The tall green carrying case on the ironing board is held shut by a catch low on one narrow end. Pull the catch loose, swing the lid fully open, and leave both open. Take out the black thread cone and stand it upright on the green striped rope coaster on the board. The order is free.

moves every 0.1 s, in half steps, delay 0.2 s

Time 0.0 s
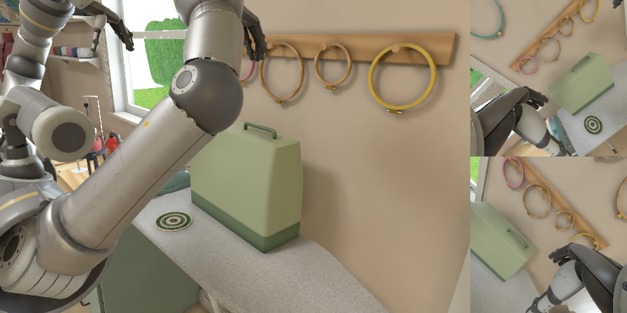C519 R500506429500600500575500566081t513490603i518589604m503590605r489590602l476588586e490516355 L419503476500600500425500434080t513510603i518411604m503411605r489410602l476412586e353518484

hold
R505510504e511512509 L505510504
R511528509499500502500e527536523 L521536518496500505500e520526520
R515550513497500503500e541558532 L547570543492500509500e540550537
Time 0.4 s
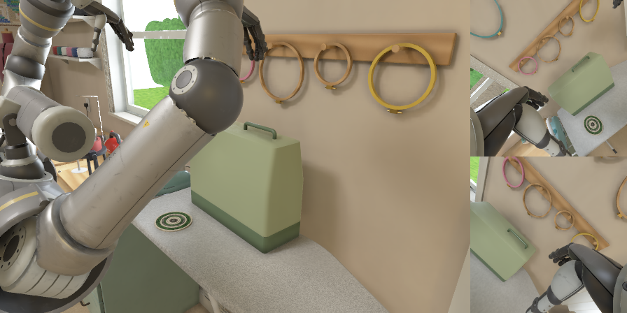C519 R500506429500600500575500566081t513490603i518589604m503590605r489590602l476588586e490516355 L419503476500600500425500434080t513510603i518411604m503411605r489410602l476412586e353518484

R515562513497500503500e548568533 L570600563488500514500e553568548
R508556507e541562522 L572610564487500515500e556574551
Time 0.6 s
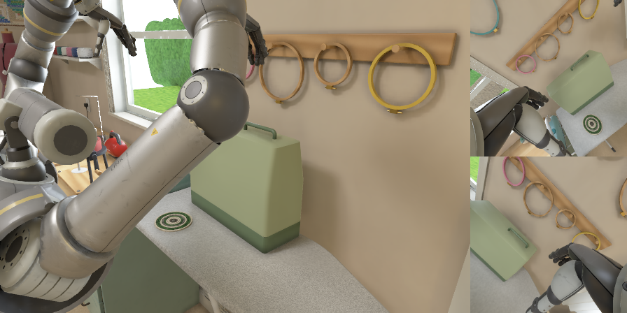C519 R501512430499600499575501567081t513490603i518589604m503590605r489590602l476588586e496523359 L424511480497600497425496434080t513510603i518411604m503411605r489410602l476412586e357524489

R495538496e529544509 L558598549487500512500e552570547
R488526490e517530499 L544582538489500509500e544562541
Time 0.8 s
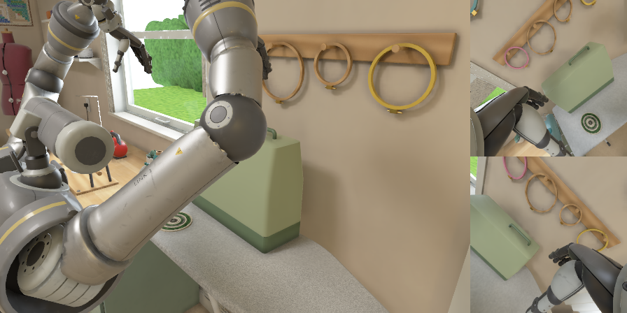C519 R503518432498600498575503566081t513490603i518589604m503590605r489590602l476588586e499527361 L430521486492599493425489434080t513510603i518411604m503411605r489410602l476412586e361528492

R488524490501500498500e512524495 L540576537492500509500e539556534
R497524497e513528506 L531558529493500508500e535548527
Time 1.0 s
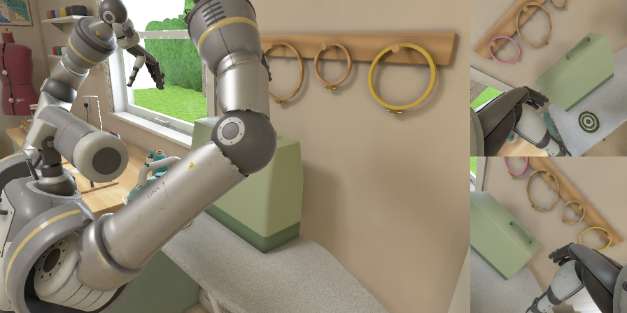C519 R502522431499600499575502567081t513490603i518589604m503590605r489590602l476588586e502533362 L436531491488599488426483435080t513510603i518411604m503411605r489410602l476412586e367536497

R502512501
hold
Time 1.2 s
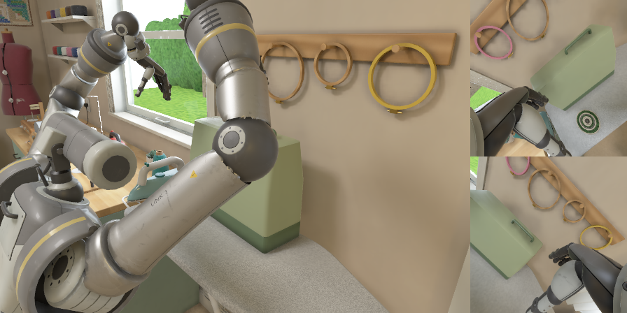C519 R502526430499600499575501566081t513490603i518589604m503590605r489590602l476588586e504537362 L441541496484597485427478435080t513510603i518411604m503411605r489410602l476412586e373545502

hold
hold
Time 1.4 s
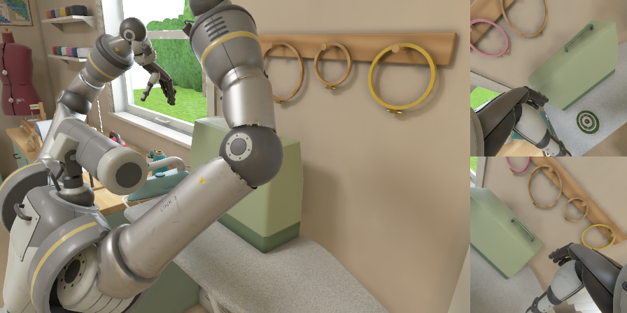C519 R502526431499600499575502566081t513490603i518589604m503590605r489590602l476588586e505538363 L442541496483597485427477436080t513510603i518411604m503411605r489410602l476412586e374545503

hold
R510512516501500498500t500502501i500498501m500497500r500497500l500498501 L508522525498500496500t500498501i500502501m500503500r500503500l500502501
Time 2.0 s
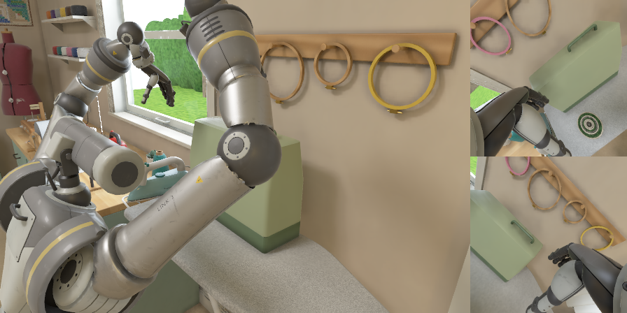C519 R502526433501600501575498566078t513494604i518584605m503585605r490585602l476585587e505538363 L441544500489598484426481435080t513507604i518415605m503414605r490414602l476414587e371548504

R511524552508502491500t500511500i500490500m500489500r500489500l501494503 L505566580494498479500t500481502i500509502m500505501l500503502e464574527
R508522552509502489500t500507500i500497500m500498500r500494500l501493502e504508520 L500562579494498476500t500499500i500501500m500501500l500502501
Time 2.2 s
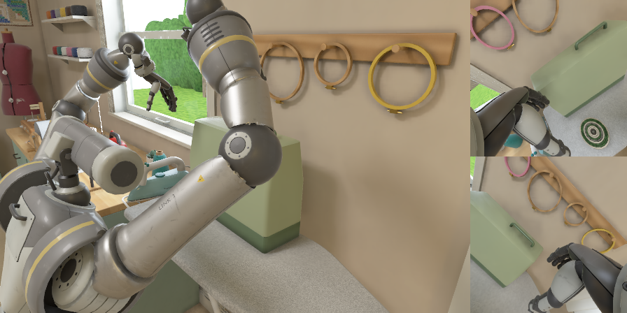C519 R503529438504600503575495566065t513500604i518578605m503579605r490579602l476581589e505539365 L442552509496598481425484435074t513504604i518418605m503417605r490417602l476415587e367554508

R510524556509502489500t501522498i500489500m500495500r500495500l500492502e503504518 L500564579494496476500t500490501i500506501m500504500l500501501
R510524553509502489500t500501500i500498500m500498500r500499500 L502564578494496476500t500508499i500496499m500500499e464558508
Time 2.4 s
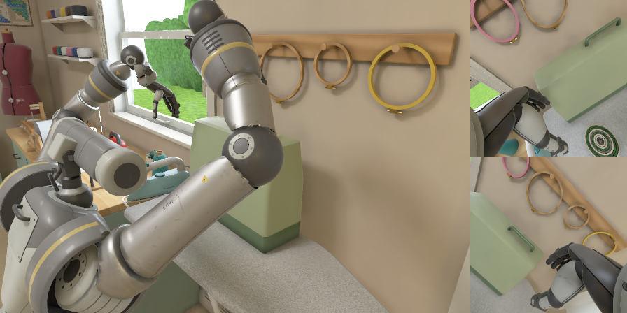C519 R505532444507600506575490565053t513507604i518571605m503572605r490572602l477577591e506540367 L442559517504598479425489435062t513495606i518422606m503419606r490418602l476418589e363563511

R511528554509502489500t500508499i500495499m500496499r500498500 L503568579493498478500t500506499i500497499e468558507
R516532561508502491500t499492501i500502500m500498500r500499500 L509574582493498478500m500499500
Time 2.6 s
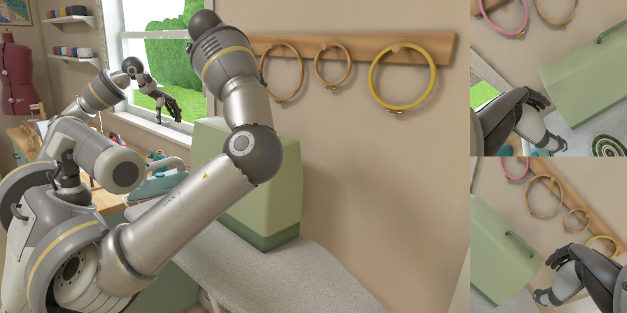C519 R506534450512599510575485564040t513517604i518567606m503571605r490570602l477572592e506540369 L443565526513596477425494434061t513495606i518423606m503420605r490418602l477418589e358568511

R513526559509502489500t500495500m500499500 L511572576494496476500
R508520552509502489500 L513572564495496478500
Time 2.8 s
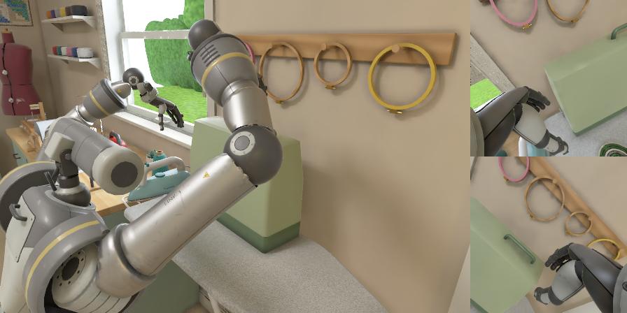C519 R508538458516598513575479563039t513516604i518566605m503569605r490569602l477571592e507542374 L444575537523593473425499434069t513501605i518419605m503419605r490418602l477418589e353577513

R510524550509502489500 L520578559494498479500
R514530557509500489500 L532588551494498482500
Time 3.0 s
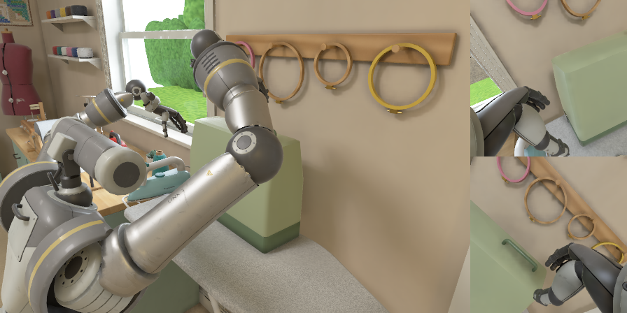C519 R508539462519597515575475562044t513511605i518568606m503568605r490569602l477571592e507543376 L445580542530591472426503433070t513502605i518419605m503419605r490418602l477418589e352579513

R514528557508500491500e507526538 L540590542494496482500e499520502
R510522550508502491500e506526539 L545586528496498483500e513526506
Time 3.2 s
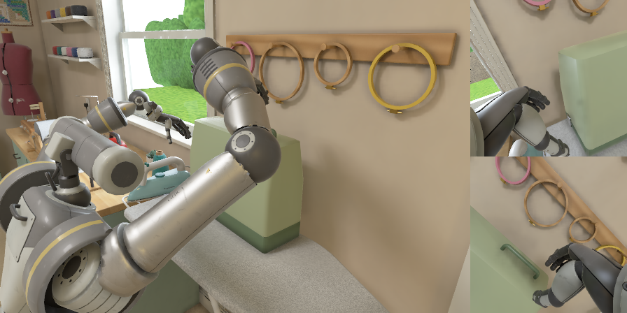C519 R510542468523595518574470560045t513510604i518568606m503568605r490569602l477571592e507544379 L448589549536588470427507432070t513502605i518419605m503419605r490418602l477418589e351583513

R508520543508502491500 L548582518497498485500
R507518541507502492500 L552586507496498489500
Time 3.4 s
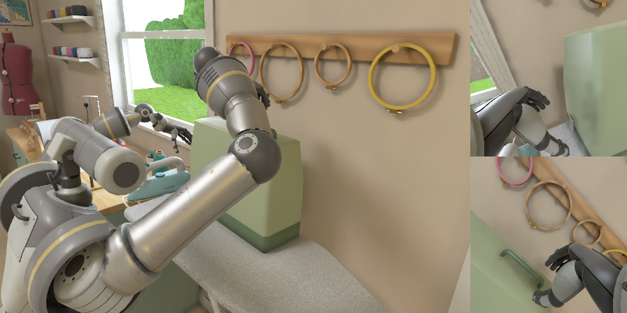C519 R511545474526594521573466560046t513510604i518568606m503568605r490569602l477571592e508546383 L453599553542585469428511431070t513502605i518419605m503419605r490418602l477418589e351586513

R508520536505502494500 L550578500496498489500
R508516531505500494500 L545568497498498490500
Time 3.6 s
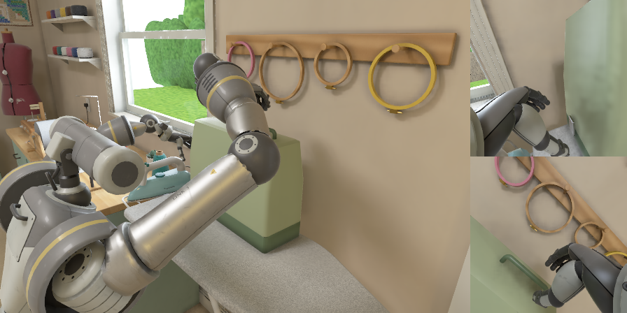C519 R512547479530593523572462558046t513510604i518568606m503568605r490569602l477571592e508548386 L459608554547582468429513431070t513502605i518419605m503419605r490418602l477418589e354590514

R505512525505500494500 L538554496498498493500
R503508518 L528538498498500496500
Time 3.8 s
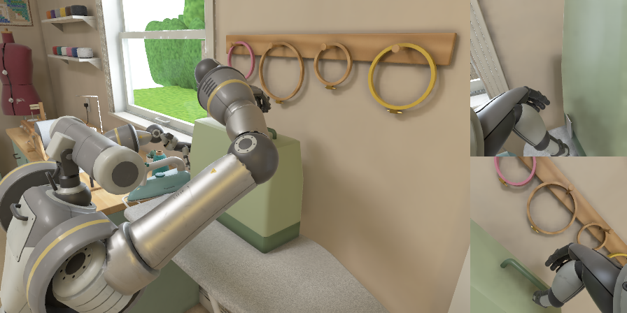C519 R513549483532592525572460557046t513510604i518568606m503568605r490569602l477571592e508549389 L464616554550580467430515430070t513502605i518419605m503419605r490418602l477418589e356593515

R503508515503500497500 L520526498500500497500
L510514501
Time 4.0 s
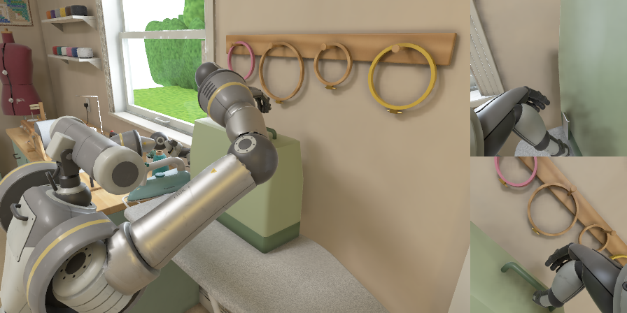C519 R514550486534590526571457556046t513510604i518568606m503568605r490569602l477571592e507550390 L468621553552579467431516430070t513502605i518419605m503419605r490418602l477418589e359595516

hold
hold
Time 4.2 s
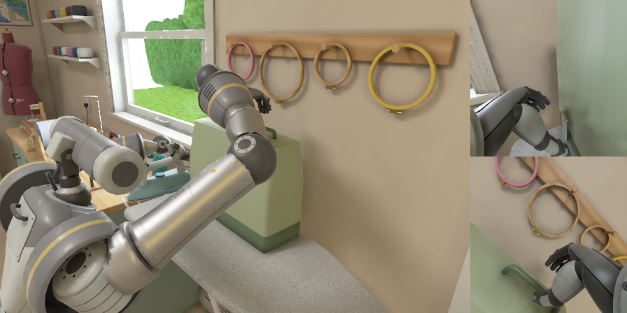C519 R514551487535590527570456556046t513510604i518568606m503568605r490569602l477571592e507550391 L470624553553578467431517430070t513502605i518419605m503419605r490418602l477418589e360597516

hold
R506516505t500502500i500498500m500498500r500498500 L507506492t500499500i500502500m500502500r500502500l500499500
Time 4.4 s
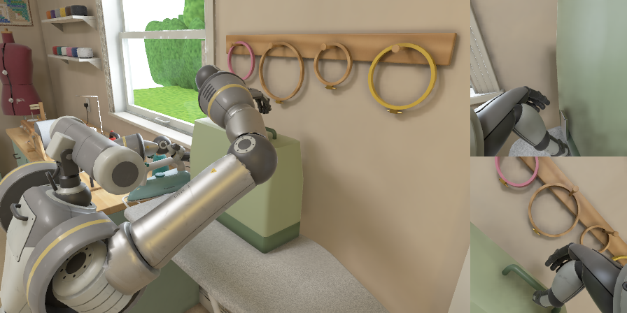C519 R514551487535590527570456556046t513510604i518568606m503568605r490569602l477571592e507551391 L470624553553578467431517430070t513502605i518419605m503419605r490418602l477418589e361597516

R512532510t500506500i500495500m500495500r500495500l500497500 L514510483t500496500i500506500m500505500r500505500l500502501
R512538510r500495500 L517510480t500492500i500509500m500508500r500508500l500505502
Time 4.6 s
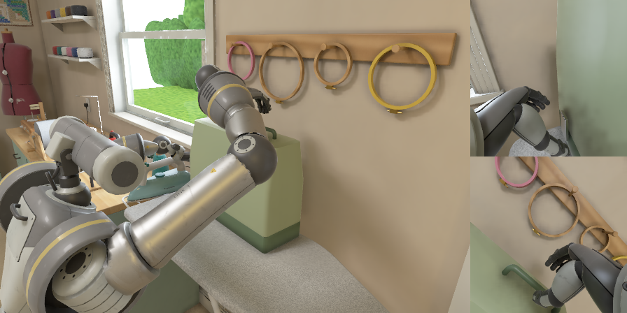C519 R514552487535590527570456556045t513510604i518568606m503568605r490569602l477571592e508551391 L470624553553578467431517430070t513502605i518419605m503420605r490419602l476418589e361597516

R509532508i500495500m500495500r500495500l500497500 L513508485t500490500i500510500m500510500r500510500l500508503
R506520505t500504500i500494500m500495500r500495500l500497500 L509506489t500490500i500511500m500511500r500511500l500510502
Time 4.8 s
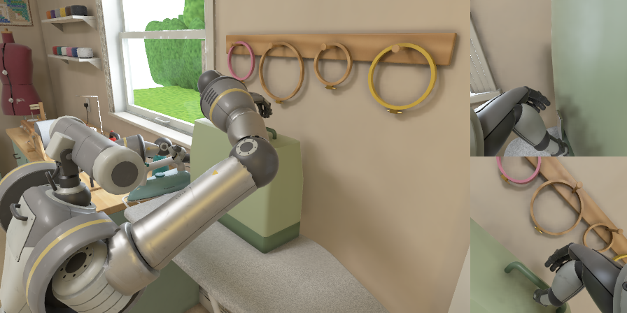C519 R516555488535590527570456556039t513513604i518565606m503565605r490566602l477569592e508552392 L472625551553578467431517430064t513500605i518423605m503423605r490422602l477419589e361597516

R505512504i500494500m500495500r500495500l500497500 L507504495t500490500i500511500m500511500r500511500l500511501e504494501
R504508501t500504500i500494500m500495500r500495500l500497500 Lt502490500i500511500m500511500r500511500l500511500
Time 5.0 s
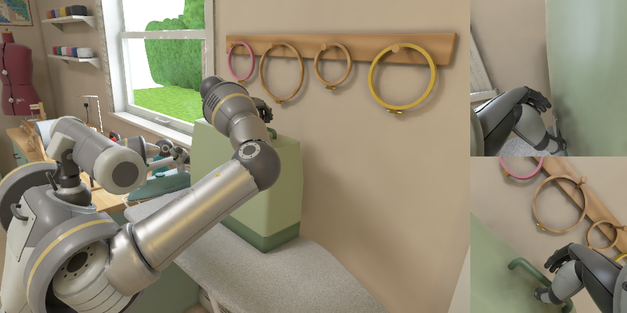C519 R516558489535590527570456556034t513516604i518562606m503563605r490563602l476567592e509554392 L473626550553578467431517430052t511494605i518430605m503429605r490428602l477424591e362597516

Rt500504500i500494500m500495500r500495500l500497500 Lt503490500i500511500m500511500r500511500l500510500
R498500499t500504500i500494500m500495500r500495500l500497500 Lt503490500i500505500m500505500r500505500l500510500
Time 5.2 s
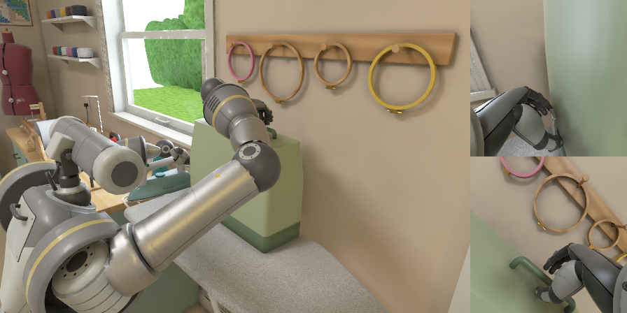C519 R517559490535590527570456556028t513518604i518558606m503559605r490560602l476565592e509555392 L473626550553578467431517430040t510489605i518437605m503436605r490435602l477432592e362597516

Rt500504500i500494500m500495500r500495500l500496500 Lt502490500i500501500m500505500r500505500l500504500
Rt500504500i500493499m500495500r500495500 Lt502498499i500504499m500500499r500505500l500505500
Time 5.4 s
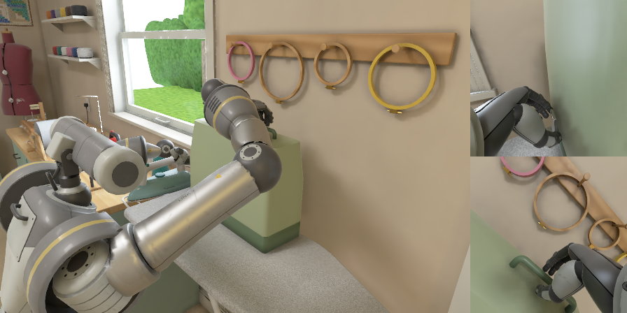C519 R517559489535590527570456556023t513520604i518554606m504556605r490556602l476563592e510555392 L474626550553578467431517430028t511483605i517441606m504443605r490442602l477439592e362597516

Rt500504500i500493499m500495500r500495500l501496500 Lt502494498i500507498m500502499l500504500
Rt500504500i500494500m500495500r500495500l501495500 Lt502489496i500511497m500503498
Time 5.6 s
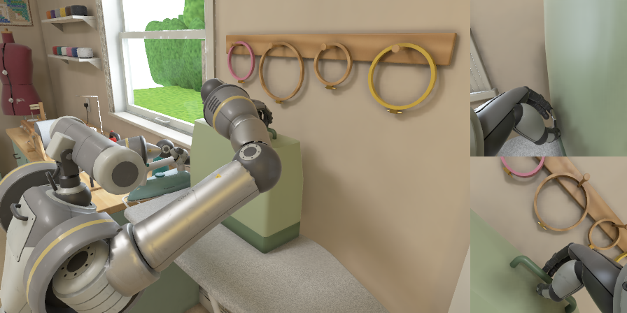C519 R517559489535590527570456556017t513522604i518551606m504553605r490553602l476561592e510555392 L474626550553578467431517430022t511478605i517441606m504444605r490444602l477442592e362597516

Rt500504500i500501500m500495500r500494500l500494499 Lt502488496m500503499
Rt500504500i500501500m500495500r500494500l500494499 Lt502487496i500513497m500504499r500502500l500502500
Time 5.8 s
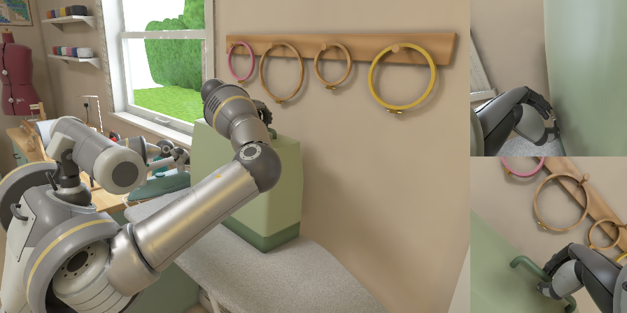C519 R517559489535590527570456556011t513525604i518547605m504550605r490550602l477559592e510555392 L474626550553578467431517430020t512476604i517442605m504445604r490447602l477445592e362597516

Rt499500500m500497500r500499500l500494500 L498500499500498500500m500503500r500503500l500503500
Rt500506499i500494499m500499499r500497499l500493500 L495500503500496500500
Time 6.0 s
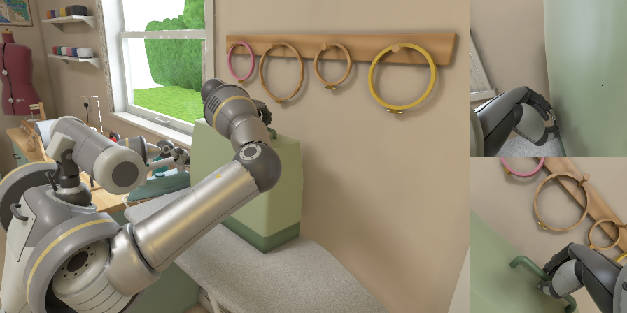C519 R517559489535590527570456556009t513526605i518548606m503548606r489548603l477555592e510555392 L474627550553578467431517430018t512475603i517442605m504447604r490448602l477446592e362597516

Rt501513496i499490497m500497498r500496498l500491500 L491500511502492501500i500514497m500502500r500502500l500503500
Rt502518493i499488496m500496497l500492500 L486502517503488505500t501491498i500513497r500502500
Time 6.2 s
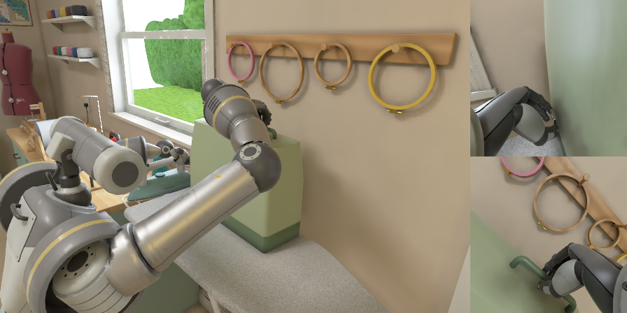C519 R517559489535590527570456556009t513526605i518548606m503547606r489548603l477551592e510555392 L473627550553578468432517429016t512475603i518442606m504449604r490450602l477448592e362596516

Rm500495497r501495498 L483506517502484507500t500496500i499509498m500499501
Rt502518494i499489496m500494498l501497500 L483512517501482511500t500497500i499509498
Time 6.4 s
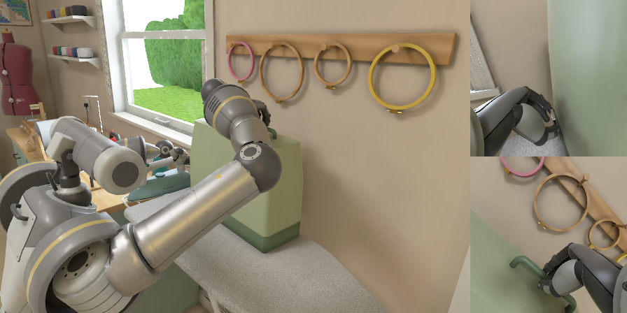C519 R517559489535590527570456556006t513528605i518546606m503547605r489547603l476545592e510555392 L472627551553579470434517427016t513475603i518442606m504450604r490451602l477450592e361596516

L484518518500482516500t500496499
Rm501495498 L487522515498484517500t501493498i500510498
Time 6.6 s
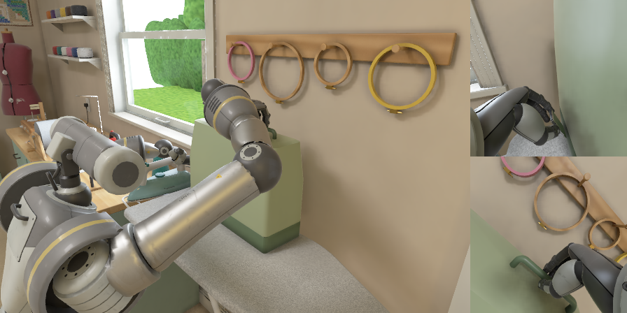C519 R517559490535590527570456556005t513528604i518545606m503546605r489547603l476543592e510555392 L471628553553581474438515423017t512476604i518442606m504450604r490452602l477450592e360595516

Ri500489496 L490522512497488519500
L493518508497492516500
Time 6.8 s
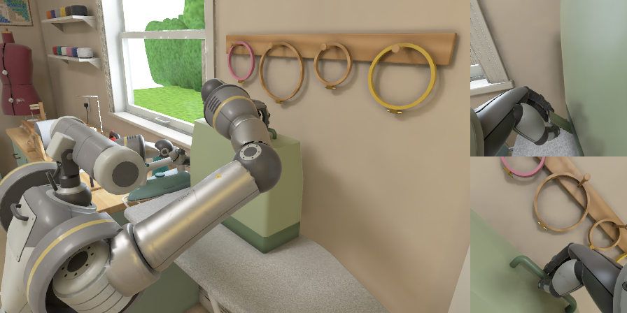C519 R517559490535590527570456556005t513528605i517545606m503546605r489547603l476543592e510555392 L469630555549584477443511419018t512476604i518443606m504449604r490452602l477450592e361594516

L497512503498496511500
L497506500t500497499i499508498
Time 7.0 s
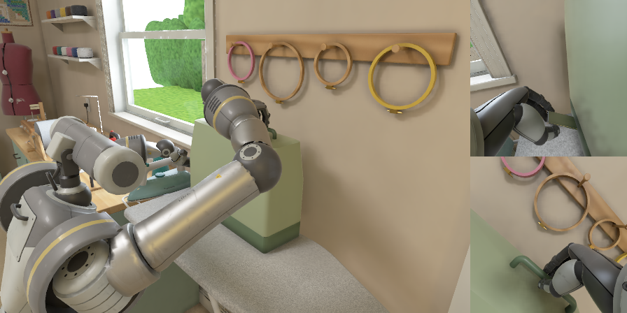C519 R517559490535590527570456556005t513528605i518545606m504546605r489547603l477543592e510555392 L468632557544587478445506416017t512476604i519443606m504449604r490452602l477450592e362594516

hold
Lt501497499
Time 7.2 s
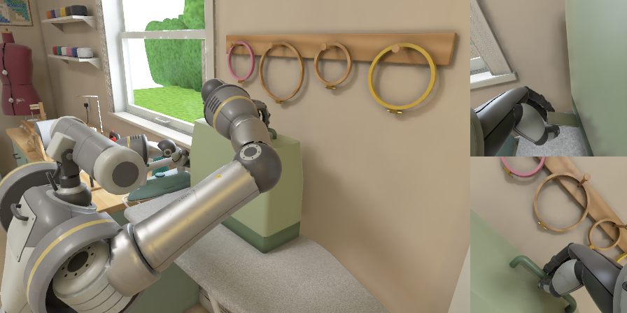C519 R517559490535590527570456556005t513528605i518545606m504546605r489546603l477543592e510555392 L468633557542588478446504416017t512476604i519443606m504449604r490452602l477450592e363594516

Lt501495499i499509498
R502496494503500503500 Lt501496500i499506499
R513490482508500507500 Lt500499500i500501500
R526482464512502510500t501518493l499498499 L497500500t500501500i500499500
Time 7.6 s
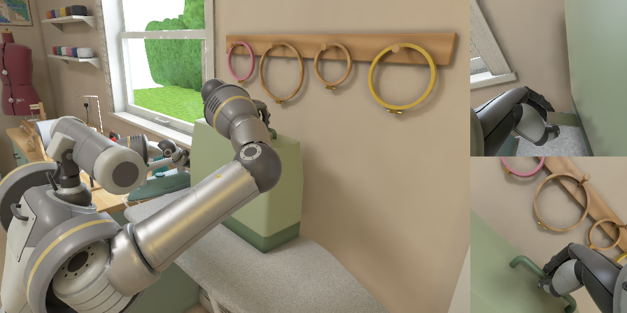C519 R517559489534590528570456556005t514528605i518545606m504546605r489546603l477542592e510555392 L468633557542588478446504416017t512476604i518443606m504449604r490452602l477450592e364594516

R543474444518502516500 L497498500m500499500r500499500l500499500
R554472428524502518500 L497492500t500501500i500499500m500498500r500498500l500498500
